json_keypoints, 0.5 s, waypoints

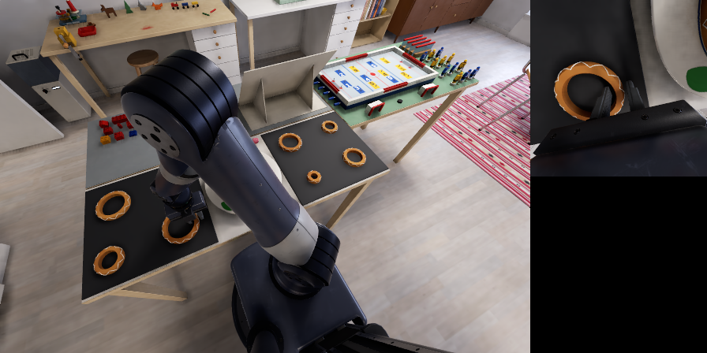R 342 241 24, 0 0 -100, 0 -100 0, 29. Base. Camera 5 126 694, 50 -22 -84, -40 -92 0
{"arm": {"points": [342.1, 241.8, 144.4, 341.7, 266.0, 24.3, 341.8, 216.6, 24.5]}, "base": [0.0, 0.0, 0.000]}

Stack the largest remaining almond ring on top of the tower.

{"arm": {"points": [342.8, 240.5, 143.7, 341.6, 262.9, 23.9, 341.7, 219.6, 23.6]}, "base": [0.1, 0.1, -0.001]}
